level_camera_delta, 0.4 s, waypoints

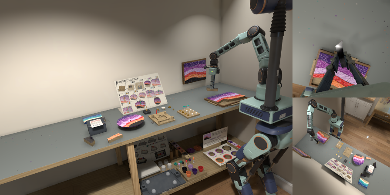R 547 545 1700, -4 100 8, 53 -5 85, 22. Base. Camera 648, -3 33 94, 99 11 0

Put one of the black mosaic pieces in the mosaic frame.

R588500430500445500478 B500500500
